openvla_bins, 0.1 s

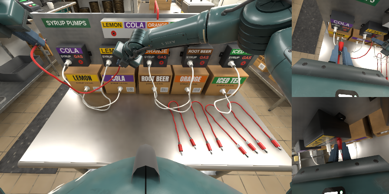R -119 -161 568, -47 8 88, 82 40 40, 12. L -347 -177 378, 0 16 99, 100 1 -1, 14. Base. Head 0 46. Camera 520, 0 -70 -72

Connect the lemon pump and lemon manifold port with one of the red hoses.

128 129 127 127 127 128 1 128 128 128 128 128 128 0 128 128 128 128 128
